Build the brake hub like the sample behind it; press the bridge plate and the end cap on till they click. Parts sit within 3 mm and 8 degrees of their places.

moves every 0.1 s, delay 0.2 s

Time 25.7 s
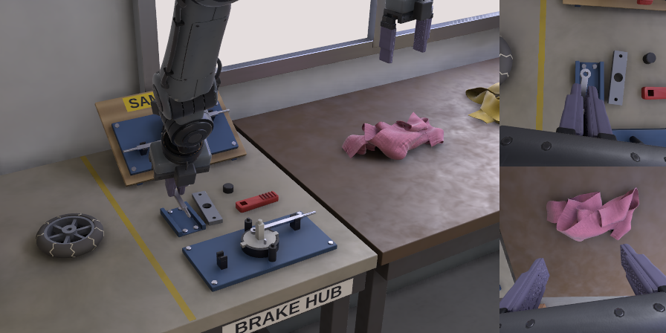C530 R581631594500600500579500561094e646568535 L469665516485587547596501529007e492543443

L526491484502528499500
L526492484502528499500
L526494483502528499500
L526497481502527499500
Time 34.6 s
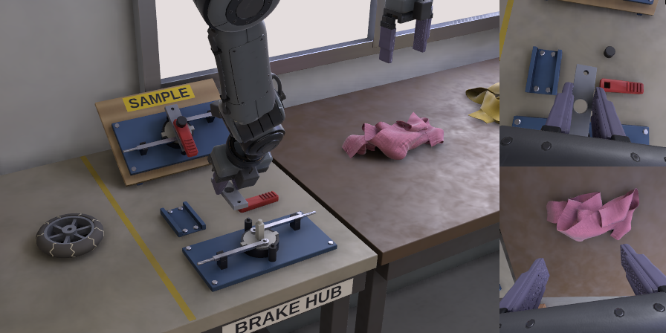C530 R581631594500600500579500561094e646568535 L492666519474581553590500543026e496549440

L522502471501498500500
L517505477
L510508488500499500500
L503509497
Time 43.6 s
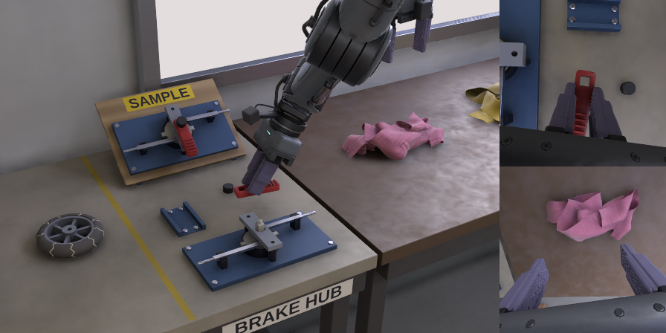C530 R581631594500600500579500561094e646568535 L502675533453587486472500596021e532577465

L503488478500527500500
L503490477500527500500e471478464
L504492476500527500500
L504494475500526500500
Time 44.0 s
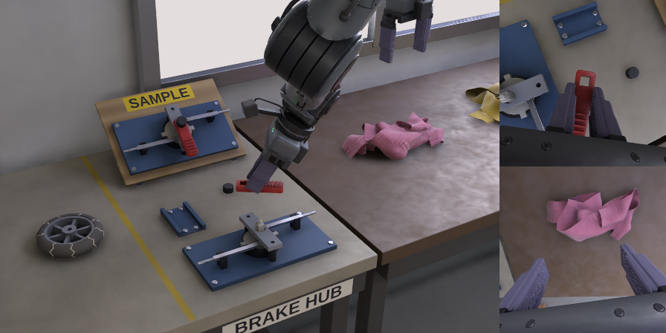C530 R581631594500600500579500561094e646568535 L503668524451587506512500599021e518571446

L504495475500526500500
L504495475500526499500
L505496475500526499500
L505498475500526500500
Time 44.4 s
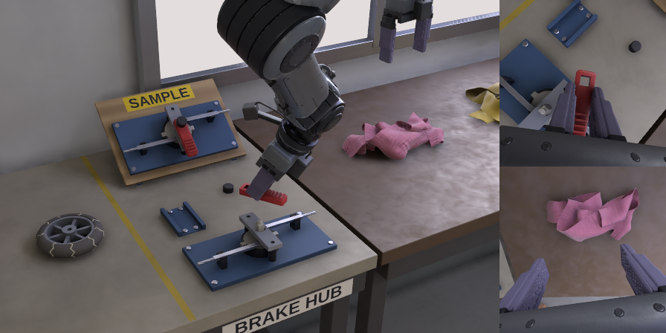C530 R581631594500600500579500561094e646568535 L505665513458587525551500586021e506559434

L506500475500525500500
L505502476500520500500
L503505479500515500500
L502508488500508500500
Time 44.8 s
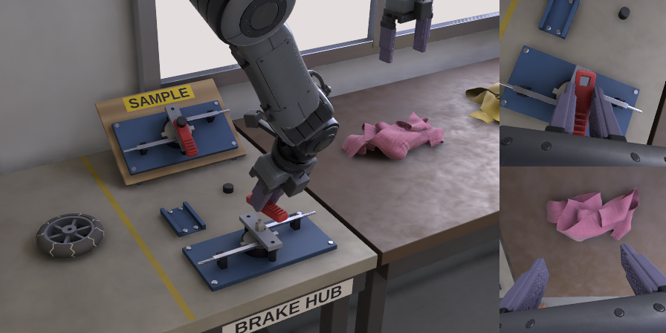C530 R581631594500600500579500561094e646568535 L507664502471587539580500560021e498547428

L501509496
L501506500
hold
hold
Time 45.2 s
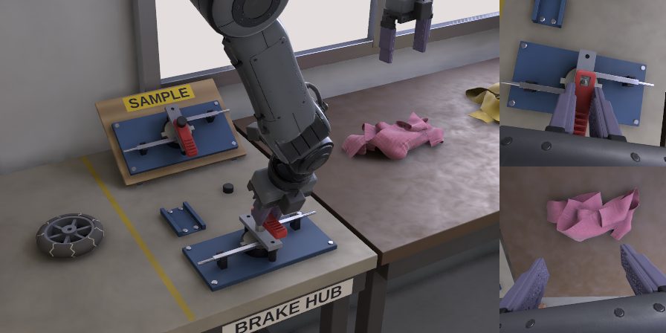C530 R581631594500600500579500561094e646568535 L508667496477587543588500548021e497546426

hold
L500502501
L499504500
L500505500
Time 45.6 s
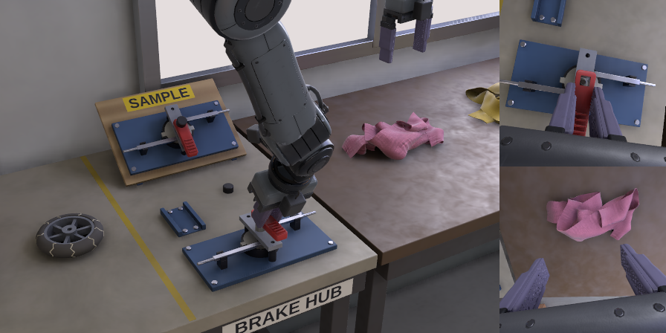C530 R581631594500600500579500561094e646568535 L508668496476587543588500548021e498546426

L500506500
L500506500
L500505500
L500505500
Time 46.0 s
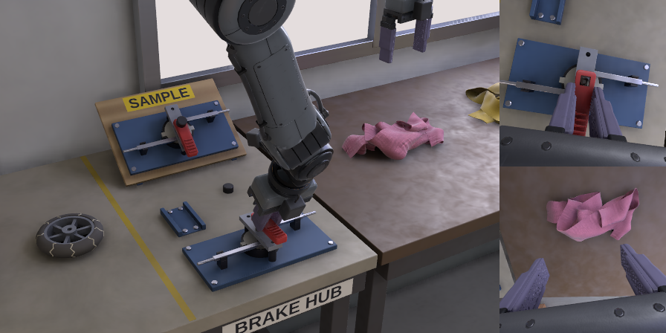C530 R581631594500600500579500561094e646568535 L508670496476587543588500548021e499548426

L500506500
L500506500
L500505500
L500503500
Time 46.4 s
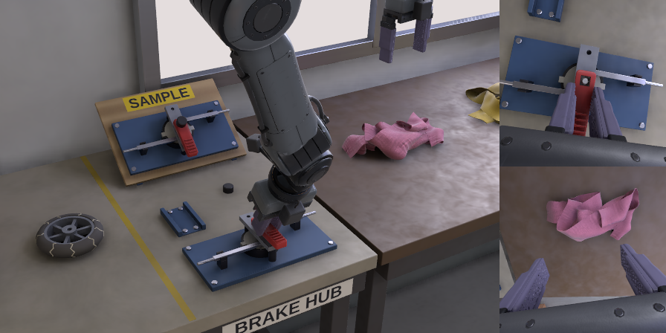C530 R581631594500600500579500561094e646568535 L508672496476587543588500548021e500550427

hold
hold
L500501500500499500512
hold
hold
